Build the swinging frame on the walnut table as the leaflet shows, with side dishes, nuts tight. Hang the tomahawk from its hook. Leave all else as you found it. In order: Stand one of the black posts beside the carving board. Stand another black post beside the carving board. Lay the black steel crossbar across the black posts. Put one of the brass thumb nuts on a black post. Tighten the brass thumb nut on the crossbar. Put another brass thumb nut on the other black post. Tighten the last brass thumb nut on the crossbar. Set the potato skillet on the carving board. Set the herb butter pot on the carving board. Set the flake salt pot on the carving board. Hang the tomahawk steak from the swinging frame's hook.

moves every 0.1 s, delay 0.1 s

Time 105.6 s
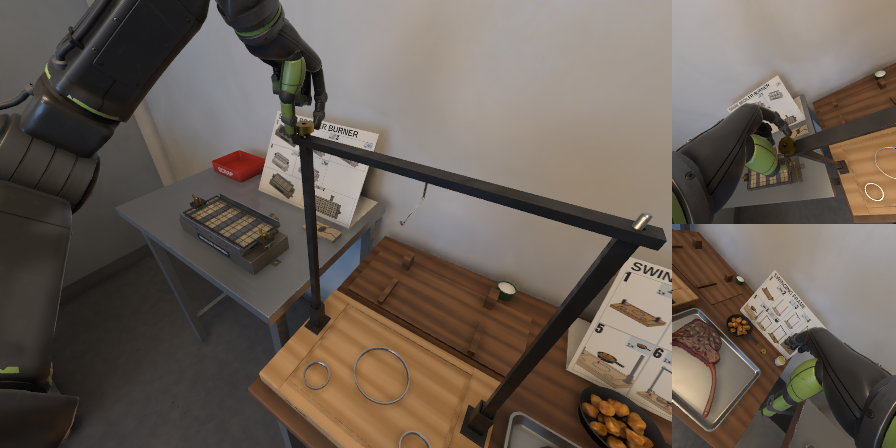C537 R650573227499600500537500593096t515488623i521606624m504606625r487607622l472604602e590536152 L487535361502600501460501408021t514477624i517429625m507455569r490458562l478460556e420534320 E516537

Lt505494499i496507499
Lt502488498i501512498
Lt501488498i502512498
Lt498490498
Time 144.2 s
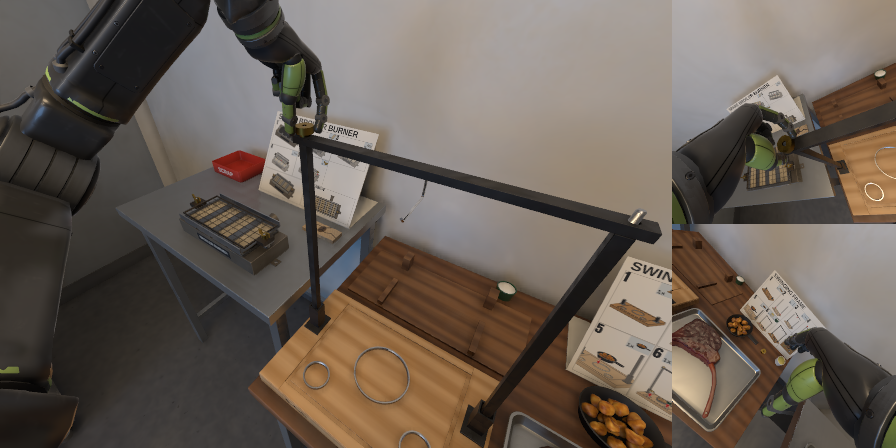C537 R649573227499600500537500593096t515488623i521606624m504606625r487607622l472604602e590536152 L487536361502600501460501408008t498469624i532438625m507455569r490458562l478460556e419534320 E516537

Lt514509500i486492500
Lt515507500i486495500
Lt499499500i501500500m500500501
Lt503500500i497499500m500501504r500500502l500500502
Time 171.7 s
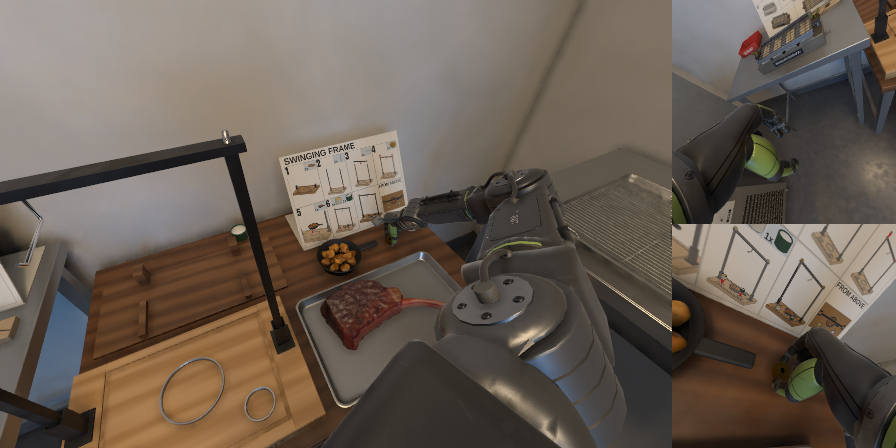C543 R546670413501600498482502598014t515526624i515566625m506544571r490540563l479539557e574571339 L369602154501600500578499438042t515482624i524425625m507424625r490460566l478461560e457554115 E454543

Rt501510498m500500497r500500497
Rm500500497r500500497l500500498
Rm500500497r500500497l500500498
R499490500
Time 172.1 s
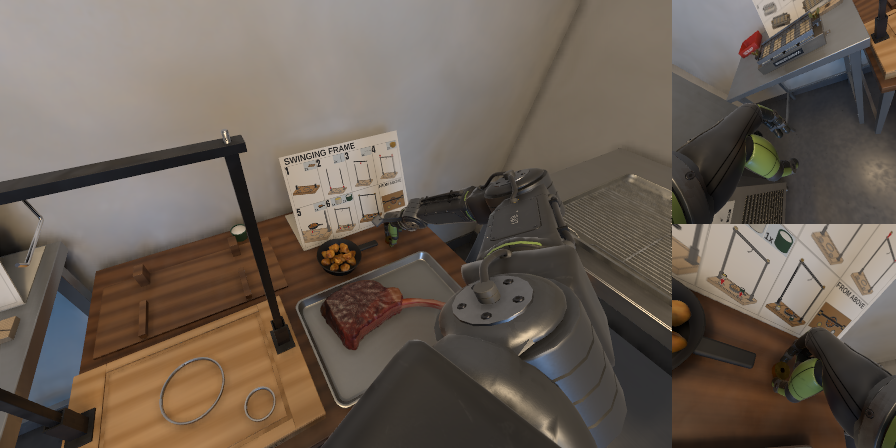C543 R546670413501600498482502598014t515526624i515566625m506544568r490540560l479540554e574571339 L369602154501600500578499438042t515482624i524425625m507424625r490460566l478461560e457554115 E454543

R499474500m500500497r500501497l500501498
R495459499500497501500
R488452495500494501500m500500497l500501498
R482450492499490502500
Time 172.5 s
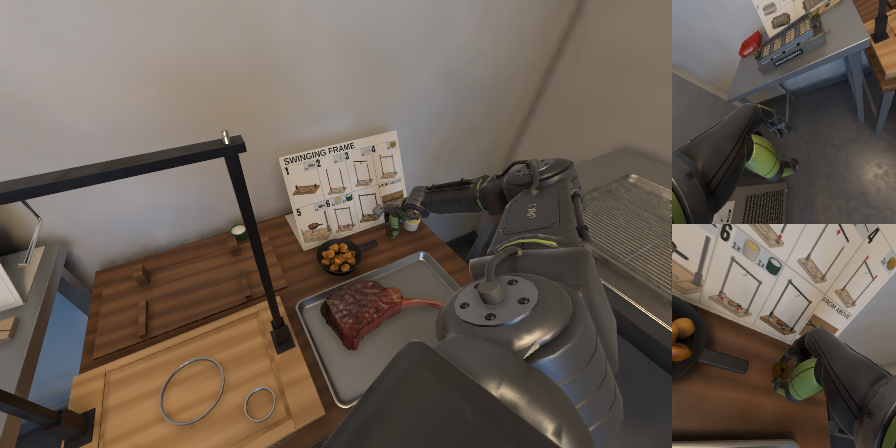C543 R543656412500600499478501598014t515526624i515566625m507544564r490541557l478541552e580563336 L369602154501600500578499438042t515482624i524425625m507424625r490460566l478461560e457554115 E454543

R477451490498487503500m500501498r499501499l500501499
R474453489498486503500
R472454489498485503500
R472455488498485503500r500502499
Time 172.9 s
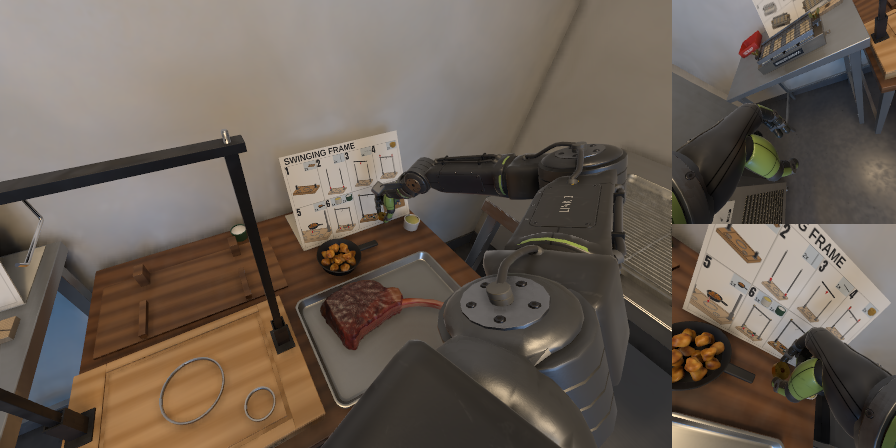C543 R533635408497600496459502591014t515526624i515566625m507545562r490542556l478542551e586556333 L369602154501600500578499438042t515482624i524425625m507424625r490460566l478461560e457554115 E454543

R471456487498484503500
R470457487499484503500
R468458487499483503500
R467460485499483503500
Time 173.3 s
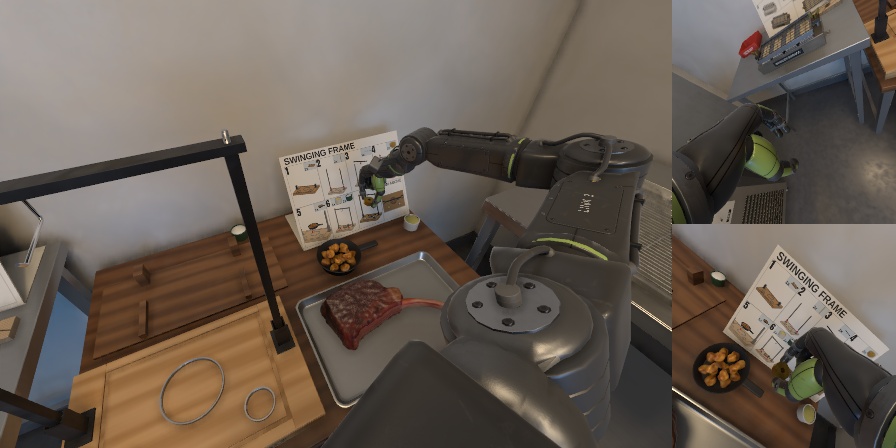C543 R520617403494600493439501579014t515526624i515566625m507545562r490543556l478542551e587554332 L369602154501600500578499438042t515482624i524425625m507424625r490460566l478461560e457554115 E454543

R465462484499483503500
R473471487499486502500
R487486494
R497497499
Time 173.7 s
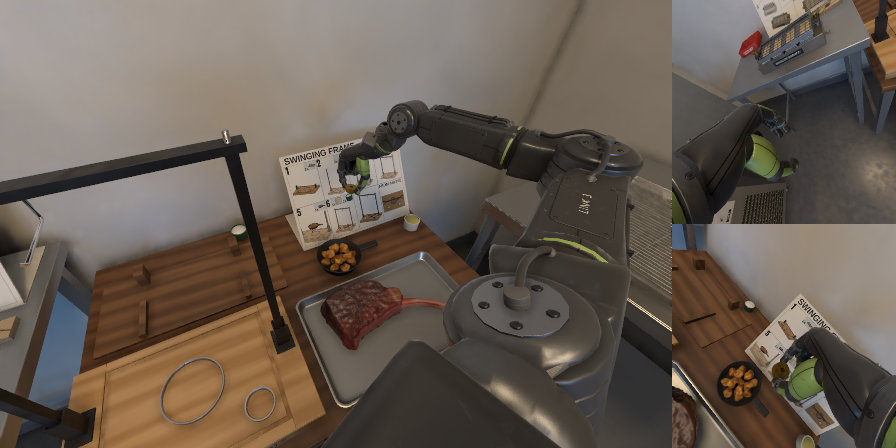C543 R510606397492599491425500566014t515526624i515566625m507545562r490543556l478542551e585555334 L369602154501600500578499438042t515482624i524425625m507424625r490460566l478461560e457554115 E454543

R500499501500500500500
R500499501
B497500496
R499500500 B488501484
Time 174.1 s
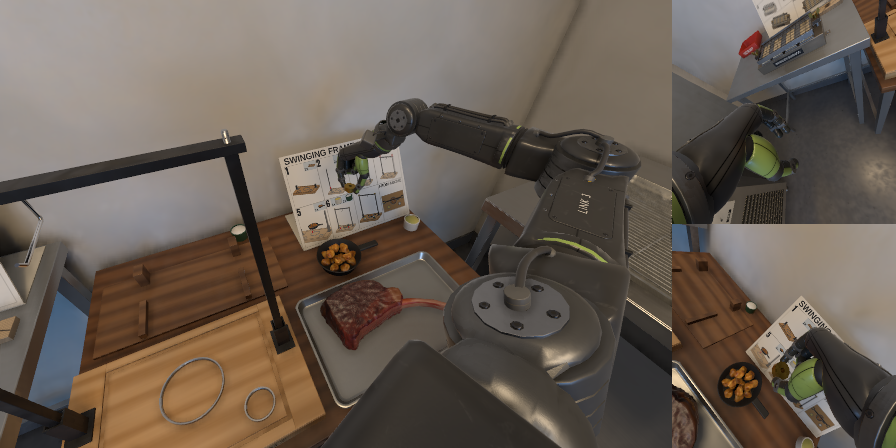C543 R509606397492599491425500566014t515526624i515566625m507545562r490543556l478542551e585555333 L369602154501600500578499438042t515482624i524425625m507424625r490460566l478461560e457554115 E454543

B476504466
B466506450
B458507440
B453507435
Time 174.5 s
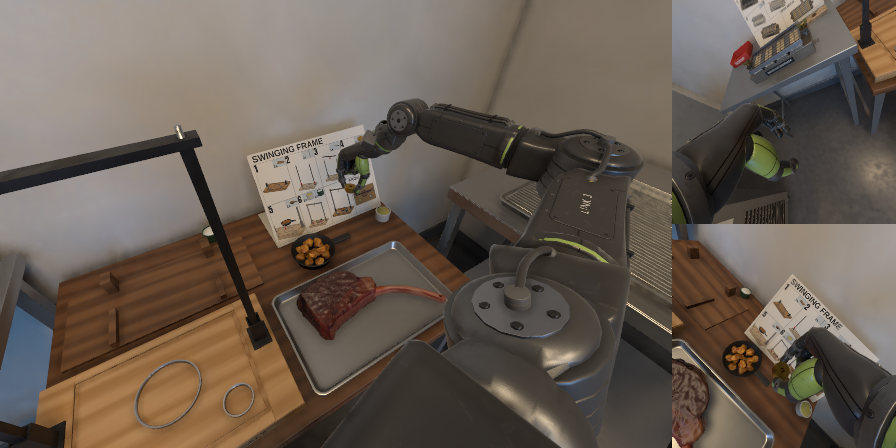C543 R510606397492599491425500566014t515526624i515566625m507545562r490543556l478542551e586554332 L370601153501600500578499438042t515482624i524425625m507424625r490460566l478461560e458554114 E454543

B453508435
B458507440
B466506451
B477504466
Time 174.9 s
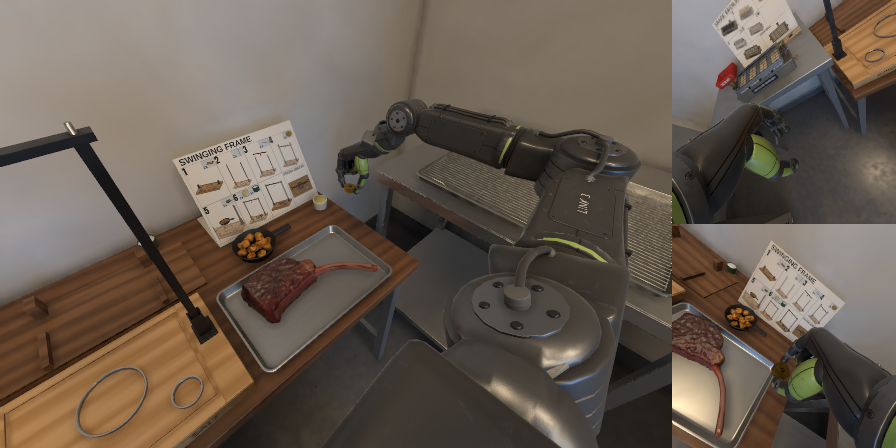C543 R509605398492599491425500566014t515526624i515566625m506545562r490543556l478542551e583555335 L369601154501600500578499438042t515482624i524425625m507424625r490460566l478461560e455554116 E454543

B489502483
hold
L498500503
hold
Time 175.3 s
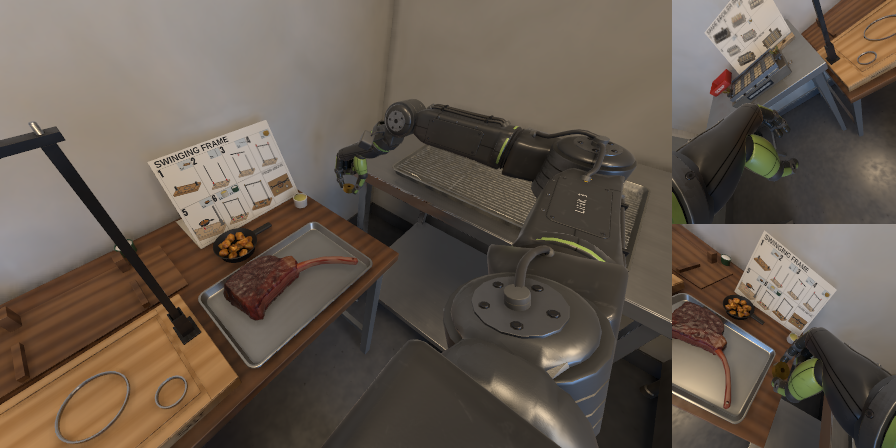C543 R509606398492599491425500566014t515526624i515566625m507545562r490543556l478542551e585555334 L369602154502600499578498438042t515482624i524425625m507424625r490460566l478461560e457554115 E454543

hold
hold
hold
hold
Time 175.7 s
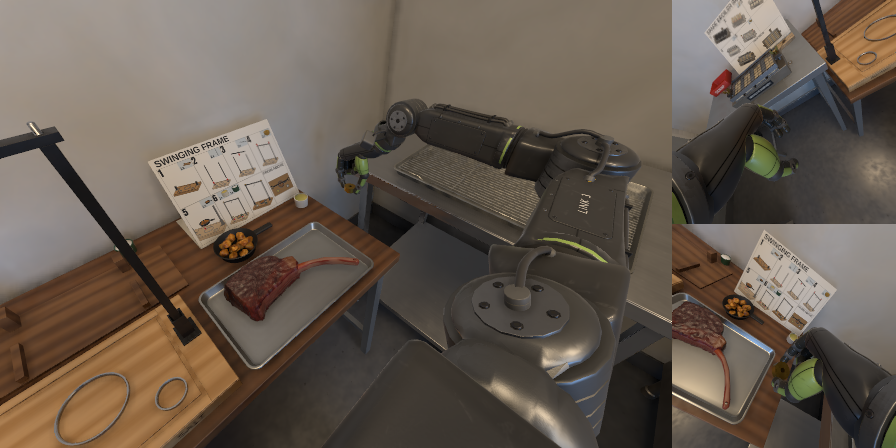C543 R509606397492599491425500566014t515526624i515566625m507545562r490543556l478542551e585555334 L369602154501600500578499438042t515482624i524425625m507424625r490460566l478461560e457554115 E454543

hold
E501500
E514499
E540498
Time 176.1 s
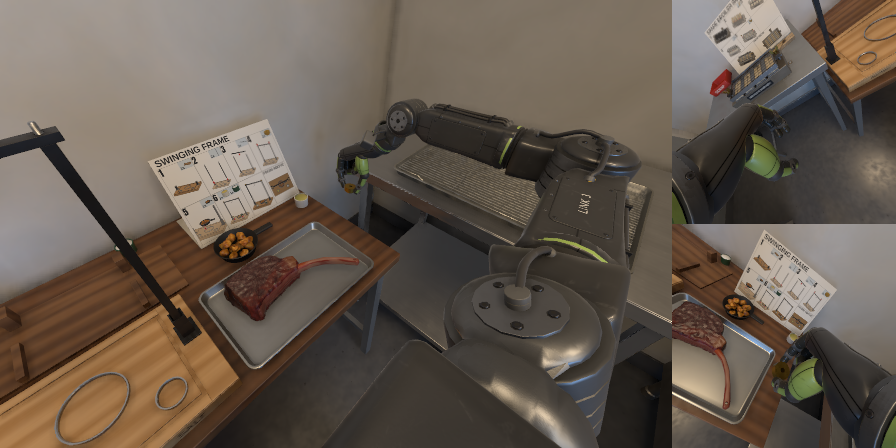C543 R511606397492599491426500567014t515526624i515566625m506545562r490543556l478542551e586555333 L368602155501600500577499437042t515482624i524425625m507424625r490460566l478461560e456554116 E455543

E574496
E604494
E623493
E625493
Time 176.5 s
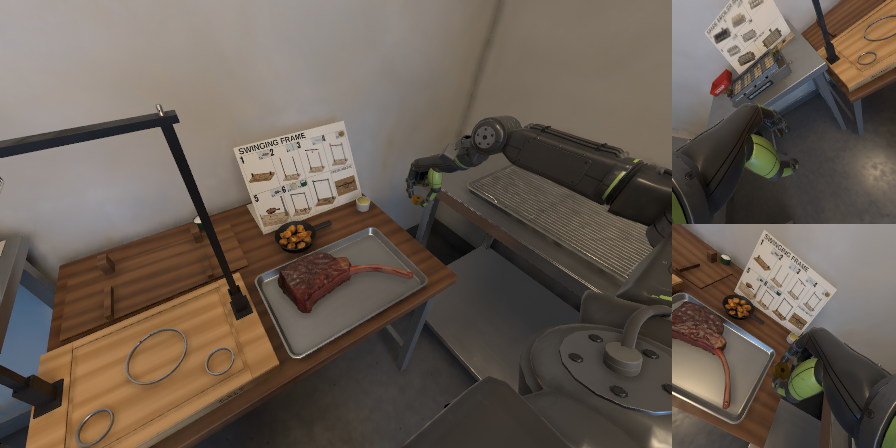C542 R572606381489599495456500590014t515526624i515566625m506545562r490543556l478542551e618555293 L350602208501600499549499413042t515482624i524425625m507424625r490460566l478461560e417555139 E476542

E610494
E579496
hold
hold
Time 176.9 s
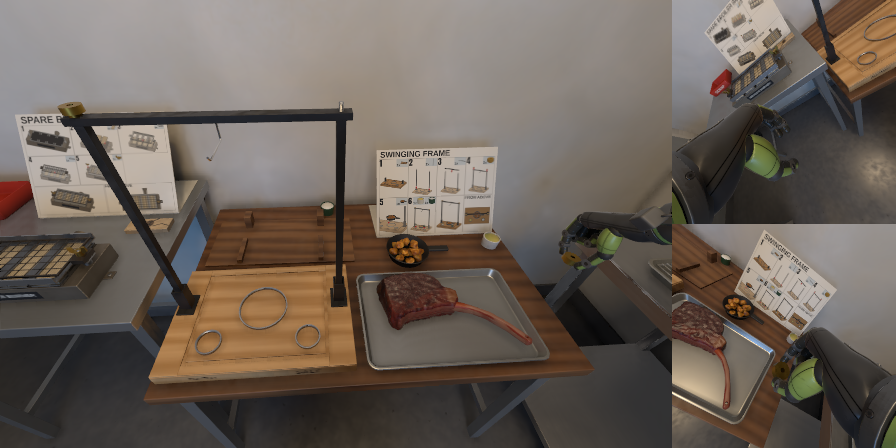C540 R624607341488599499493500600014t515526624i515566625m506545562r490543556l478542551e633556243 L353603267501600499511499401042t515482624i524425625m507424625r490460566l478461560e388555178 E499541

hold
hold
hold
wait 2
R483486505501493500500
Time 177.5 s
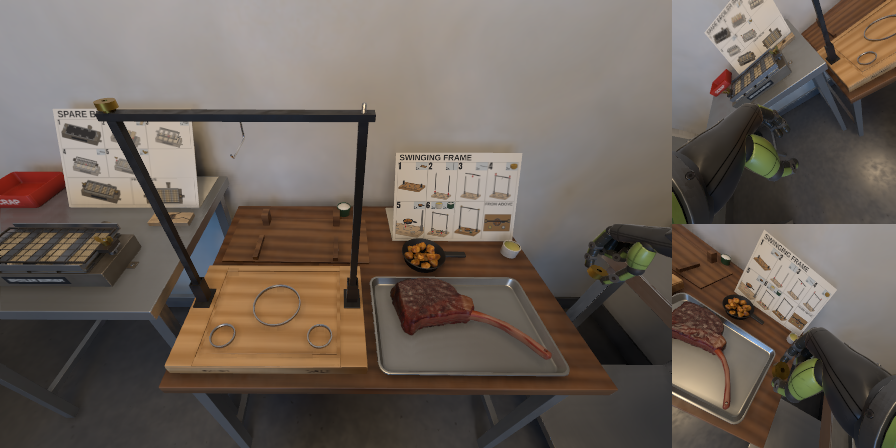C540 R626607339488599499495500600014t515526624i515566625m507545562r490543556l478542551e633556240 L354603270501600499509499400042t515482624i524425625m507424625r490460566l478461560e387555180 E500541

R465473509501486500500
R456468511501484500500
R455469512501485500500
R456469512501486500500
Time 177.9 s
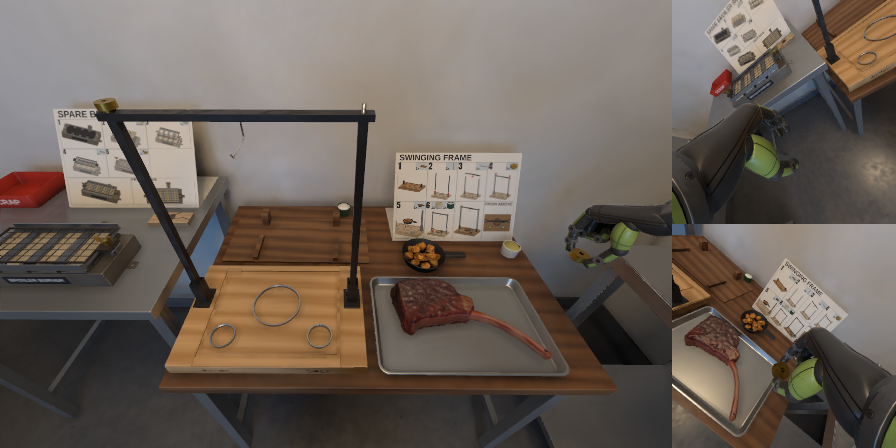C540 R610595343488599499475498597014t515526624i515566625m507545562r490543556l478542551e632557247 L354603270501600499509499400042t515482624i524425625m507424625r490460566l478461560e387555180 E500541

R456469510501487499500
R457469509501489499500
R457468509501491498500
R457466508501492498500
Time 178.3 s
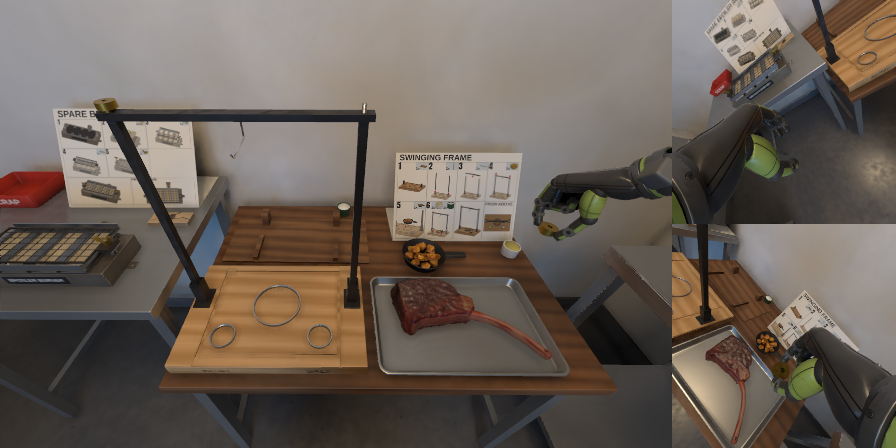C540 R591581347490600498459497591014t515526624i515566625m507545562r490543556l478542551e629558259 L354603270501600499509499400042t515482624i524425625m507424625r490460566l478461560e387555180 E500541

R458465508501492499500e488491533
R460464507500493499500
R461464507500494498500
R461463506500495498500
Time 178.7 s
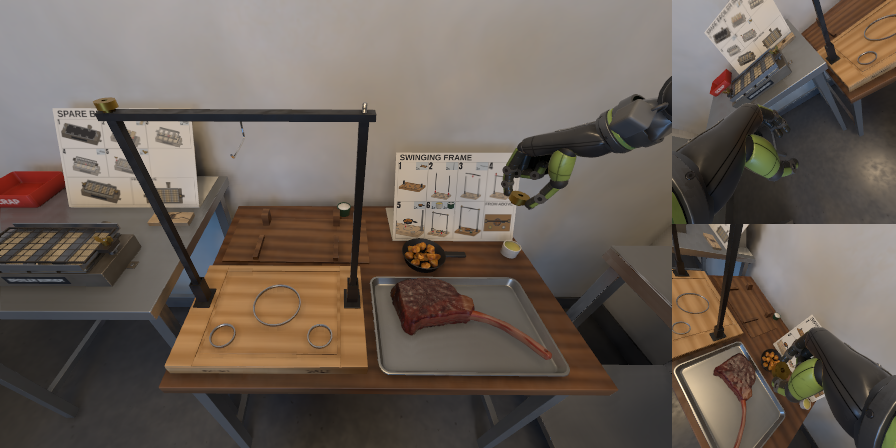C540 R574566351493600498449498586014t515526624i515566625m506545562r490543556l478542551e623554274 L354603270501600499509499400042t515482624i524425625m507424625r490460566l478461560e387555180 E500541

R461463506501495499500
R462462506501495499500
R462462506500496498500
R462462505500497498500
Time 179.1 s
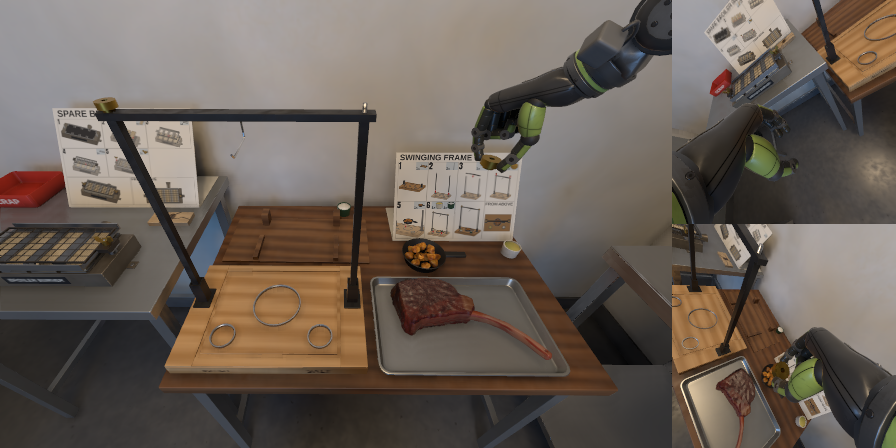C540 R557550353496600498443499582014t515526624i515566625m507545562r490543556l478542551e612546288 L354603270501600499509499400042t515482624i524425625m507424625r490460566l478461560e387555180 E500541

R462462505500497499500
R462462505500497499500
R462463506501497499500e464468518
R461465506501497498500
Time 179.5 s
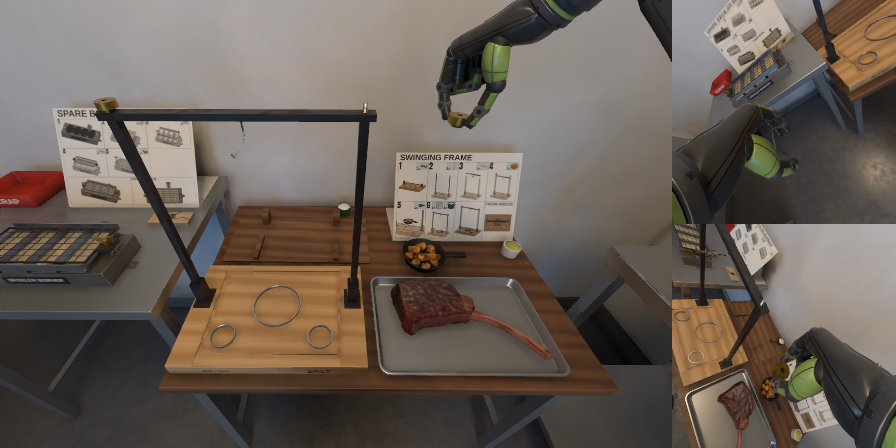C540 R541534356498600498440500580014t515526624i515566625m506545562r490543556l478542551e598534297 L354603270501600499509499400042t515482624i524425625m507424625r490460566l478461560e387555180 E500541

R459467506500497499500
R456472508500498499500
R455480510
R456496510501499500500
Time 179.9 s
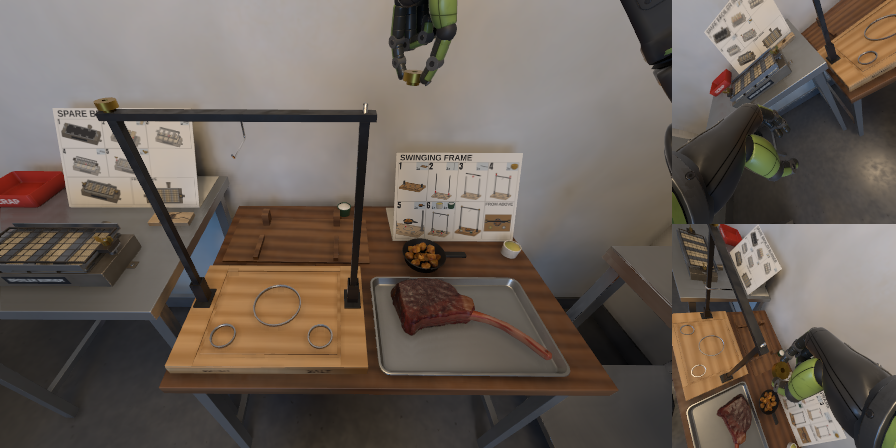C540 R522523360500600498437502578014t515526624i515566625m506545562r490543556l478542551e578522303 L354603270501600499509499400042t515482624i524425625m507424625r490460566l478461560e388555180 E500541

R462511509
R478519506t500509498i502490497
R494518502
R503510500
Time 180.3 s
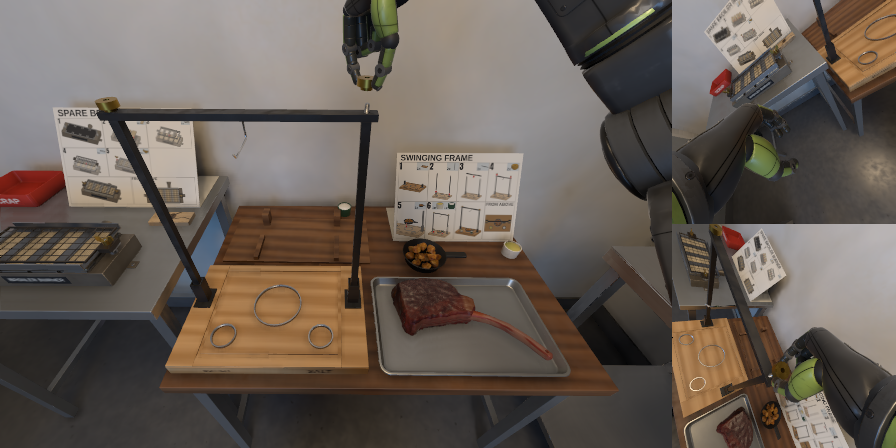C541 R511529363500600498437502577014t514526624i515566625m506545562r490543556l478542551e573525305 L354603270501600499509499400042t515482624i524425625m507424625r490460566l478461560e388555180 E500541

hold
R500499498500500500500
hold
hold
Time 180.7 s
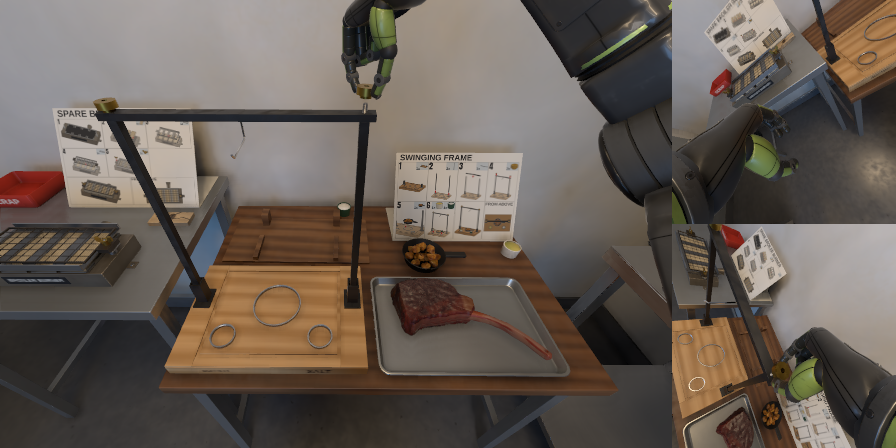C540 R511530363500600498437502578014t514526624i516566625m506545562r490543556l478542551e573526306 L354603270501600499509499400042t515482624i524425625m507424625r490460566l478461560e388555180 E500541

R501501499501500500500e503498498
R501503500503500499500
R502504500t502510498
R502504499
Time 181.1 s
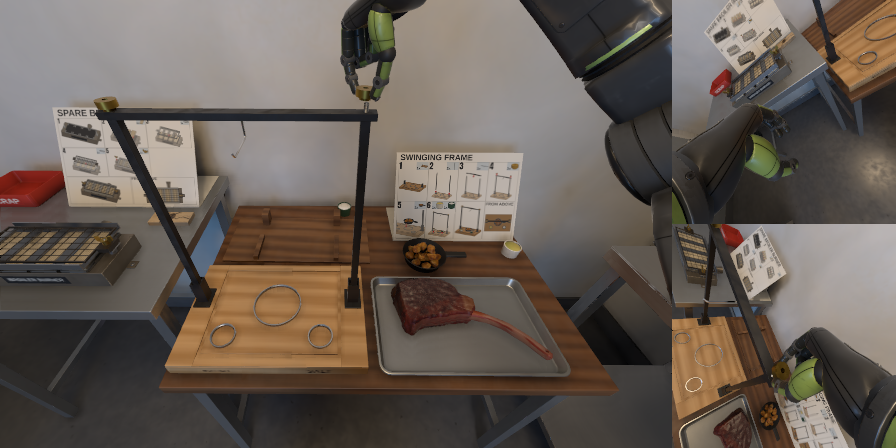C540 R511532363501600501437500577014t514526624i516566625m506545562r490543556l478542551e574526305 L354603270501600499509499400042t515482624i524425625m507424625r490460566l478461560e388555180 E500541

R502505499
R501505499
R501505499
R501504499
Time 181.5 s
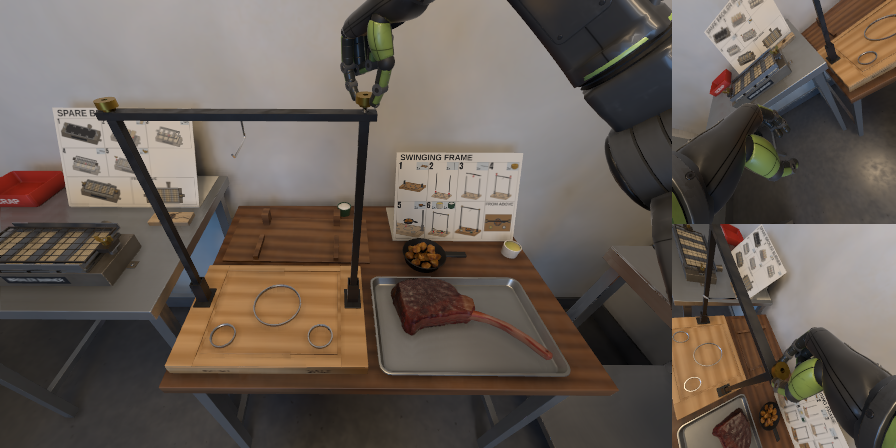C540 R511534363501600501437500578015t515526624i516565625m506545562r490543556l478542551e575527306 L354603270501600499509499400042t515482624i524425625m507424625r490460566l478461560e388555180 E500541

R501502499
hold
R501499499
hold
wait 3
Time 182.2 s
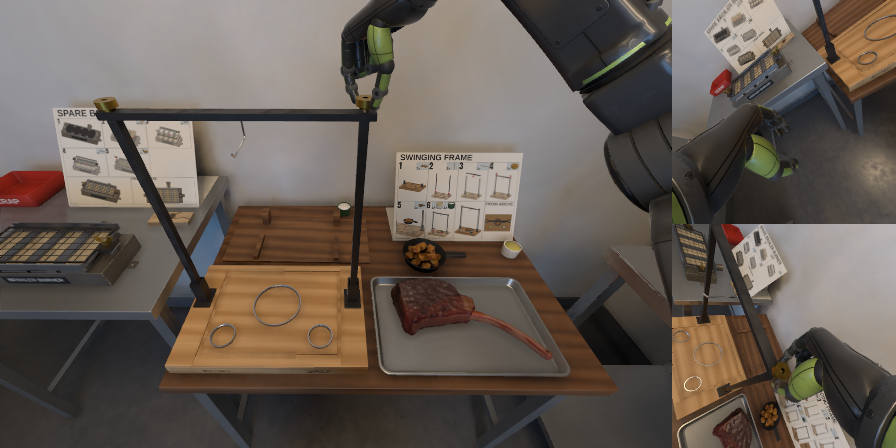C540 R511534363501600501437500578015t514526624i516566625m506545563r490543556l478542551e575528306 L354603270501600499509499400042t515482624i524425625m507424625r490460566l478461560e388555180 E500541

hold
Rt501508498i501493498m500500501r500500501
Rt500498500i500502500m500500502l500500501
Rt500495500i501505500m500500503r500499502l500499502
Rt495496500i505503500r500499502
R501499499t488501500i511500500m500500502r500499502l501499502
R501499499t484506500i515494500m500499502r500500502l501500502
Rt486509500i512492500
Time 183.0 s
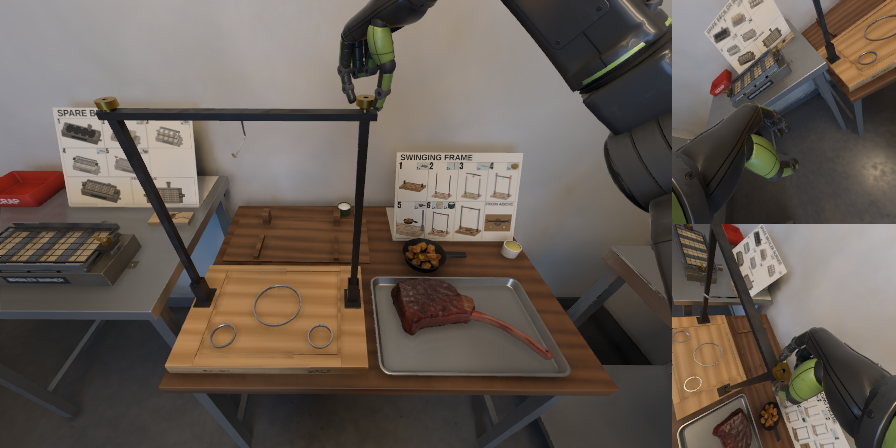C540 R511535363501600501437500578019t506523624i524568625m506545566r490542559l478541554e576528306 L354603270501600499509499400042t515482624i524425625m507424625r490460566l478461560e388555180 E500541

Rt494509500i505492500r500500501
Rt503510500i498491499m500500501r500500501l500500501
Rt509510499i494490497
Rt510507500m500500501
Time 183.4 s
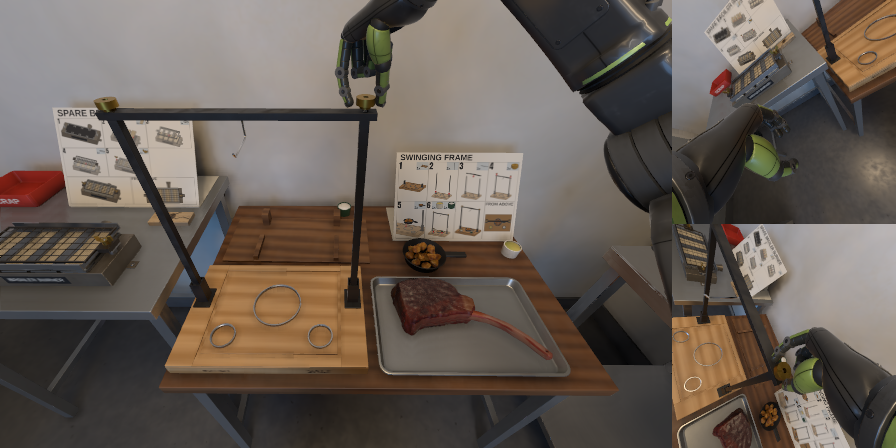C540 R511535363501600501437500578004t498532624i531558625m506544567r490542560l478541555e575528306 L354603270501600499509499400042t515482624i524425625m507424625r490460566l478461560e388555180 E500541

Rt509505500i495495498r500500501
Rt509505499m500500501
Rt510505499i494496498
Rt511505498i494496498l500500501
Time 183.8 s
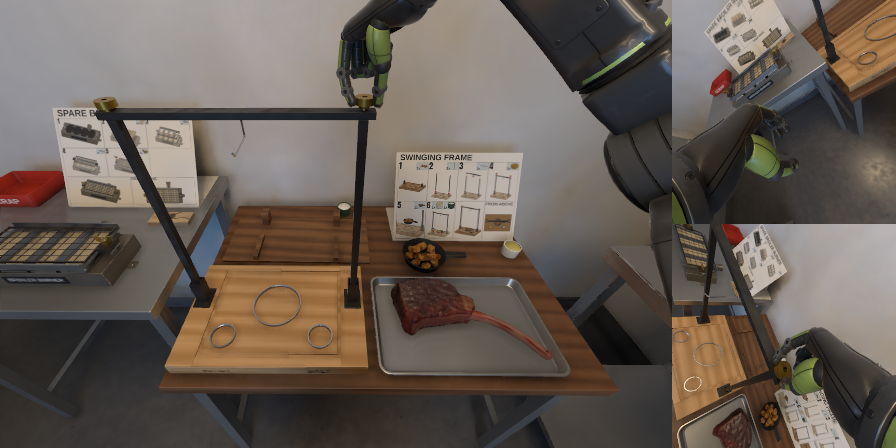C540 R511535363501600501437500578005t502531624i528558624m506544568r490542561l478541555e575528306 L354603270501600499509499400042t515482624i524425625m507424625r490460566l478461560e388555180 E500541

Rt512506498i493496498
Rt511506498i493495498
Rt510507498i493494498
Rt508508498l501500500
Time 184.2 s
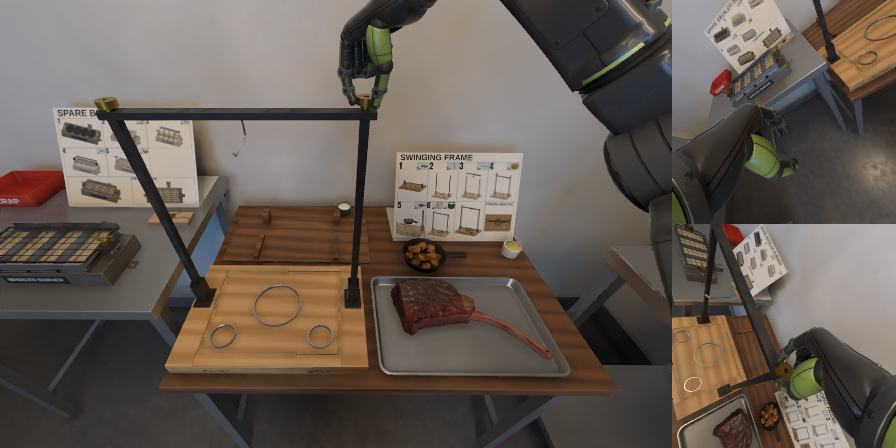C540 R511535363501600501437500577010t511528624i520562625m506544569r490542561l478541556e576528306 L354603270501600499509499400042t515482624i524425625m507424625r490460566l478461560e388555180 E500541

Rt504498500i497503500
Rt502495500i498505500
Rt501493500i499506500
Rt497495500i501504500
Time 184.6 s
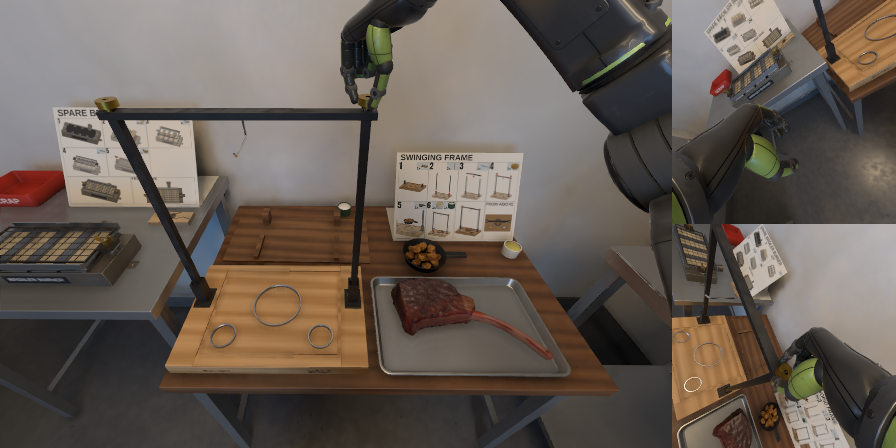C540 R511535363501600501437500577016t516525624i515567625m507544569r490542561l479541556e576528306 L354603270501600499509499400042t515482624i524425625m507424625r490460566l478461560e388555180 E500541

Rt490499500i508501500
Rt484504500i515496500
Rt483508500i516492500
Rt490509499i509491499
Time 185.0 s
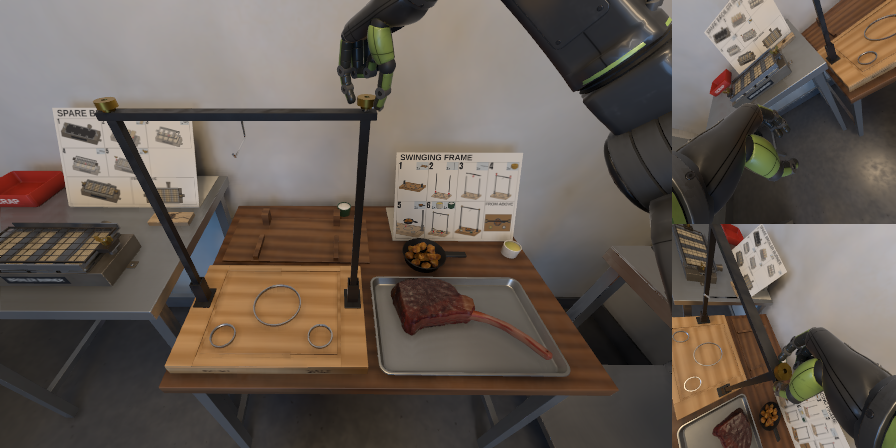C540 R511535363501600501437500578017t504524624i527568625m506544569r490542561l479541556e575528306 L354603270501600499509499400042t515482624i524425625m507424625r490460566l478461560e388555180 E500541

Rt499510500i501491499
Rt507511500i495490498
Rt509510499i494490497
Rt509506500i496495499
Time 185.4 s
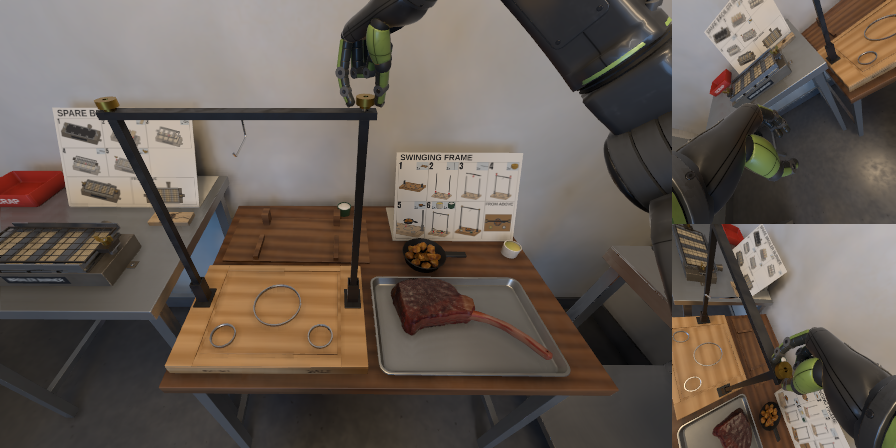C540 R511534363501600501437500578002t500534624i530556624m506544569r490542561l479541556e575528306 L354603270501600499509499400042t515482624i524425625m507424625r490460566l478461560e388555180 E500541

Rt508504499i496496498
Rt509504499i495497498
Rt510504499i494497498
Rt511505499i493497498
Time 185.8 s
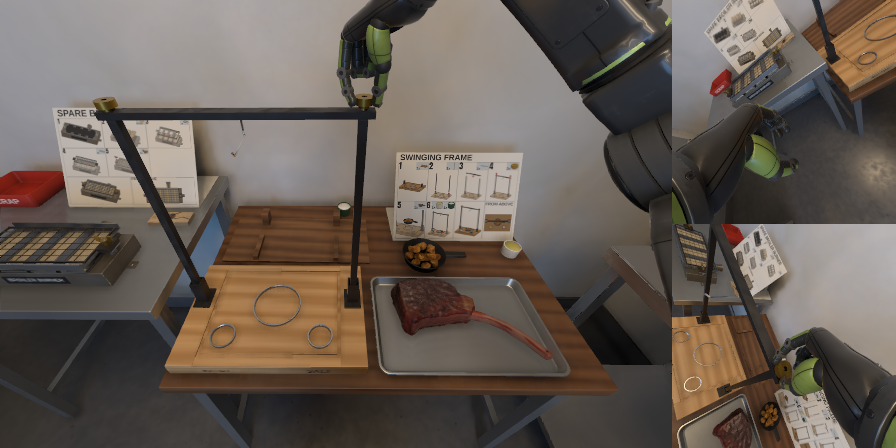C540 R511535363501600501437500578005t503531624i527558624m506544569r490542561l479541556e575528306 L354603270501600499509499400042t515482624i524425625m507424625r490460566l478461560e388555180 E500541

Rt512506498i493496498
Rt512507498i493495498
Rt510508497i494493497m500500501
Rt508509497
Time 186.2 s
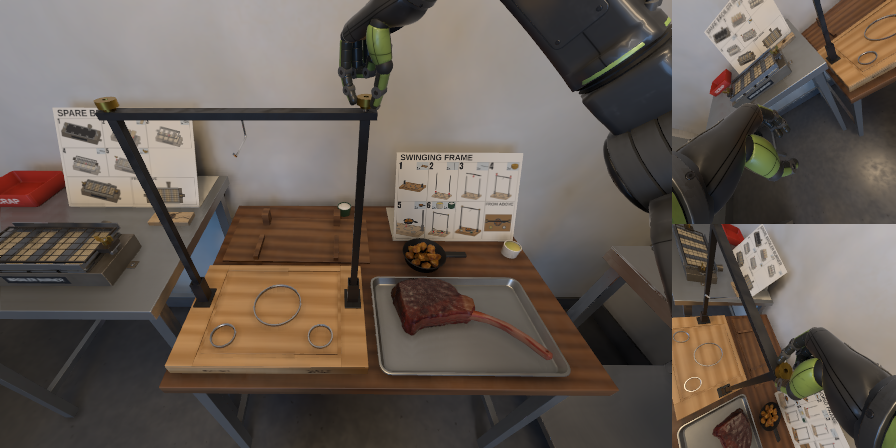C540 R511535363501600501437500577011t513528624i518563625m506544569r490542561l479541556e576528306 L354603270501600499509499400042t515482624i524425625m507424625r490460566l478461560e388555180 E500541

Rt502497500i497503500
Rt501493500i499506500
Rt498493500
R502499499t493496500i506503500
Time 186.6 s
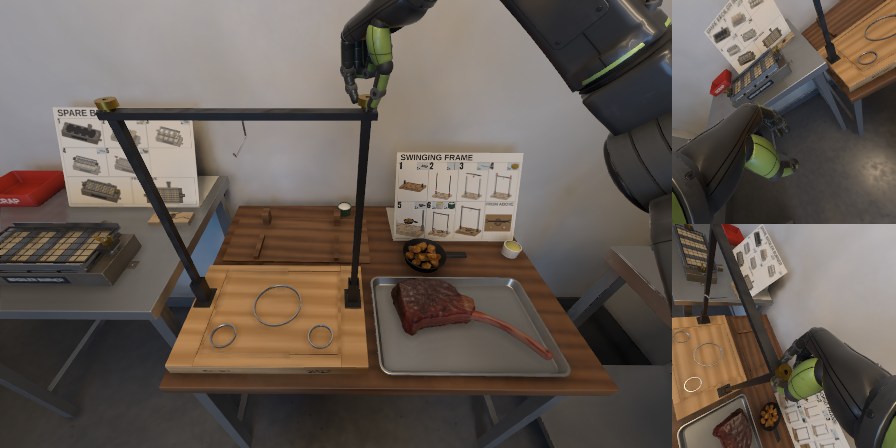C540 R511535363501600501437500578019t516523624i515569625m507544570r490542561l479541556e576528306 L354603270501600499509499400042t515482624i524425625m507424625r490460566l478461560e388555180 E500541

Rt486502500i513498500
Rt482507500i516493500
Rt487509500i512491500
Rt495509500i504491500
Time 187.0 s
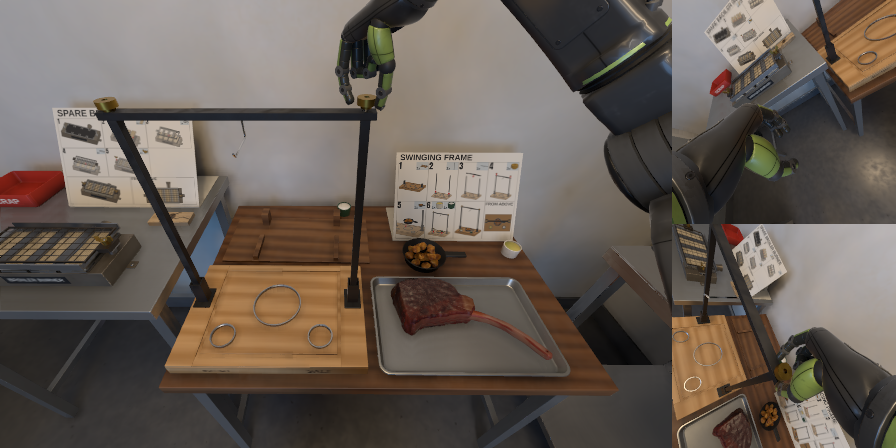C540 R511535363501600501437500578014t500526624i530565625m507544570r490542561l479541556e575528306 L354603270501600499509499400042t515482624i524425625m507424625r490460566l478461560e388555180 E500541

Rt504510500i497491499
Rt508511499i493490497
Rt509507500i495493498
Rt508504500i496496499
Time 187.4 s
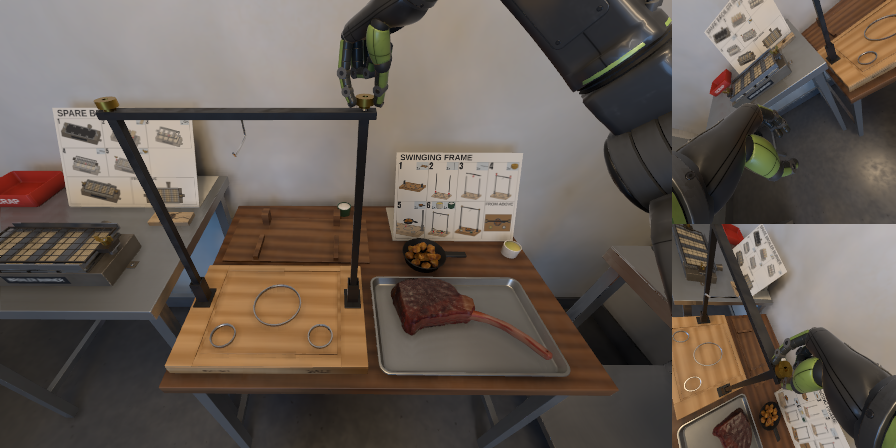C540 R511535363501600501437500578001t500534624i529556624m507544570r490542561l479541556e575528306 L354603270501600499509499400042t515482624i524425625m507424625r490460566l478461560e388555180 E500541

Rt509504499i496497498
Rt510504499i495497498
Rt511504498i494497497
Rt511505498i493497498
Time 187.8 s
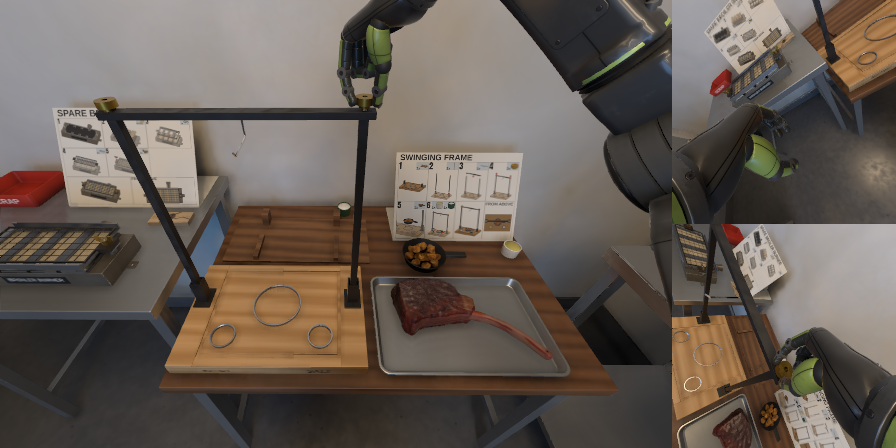C540 R511535363501600501437500577006t504531624i526559624m507544570r490542561l479541556e575528306 L354603270501600499509499400042t515482624i524425625m507424625r490460566l478461560e388555180 E500541

Rt511506498i493496498
Rt510507498i494494498
Rt508508498
Rt503497500i497503500
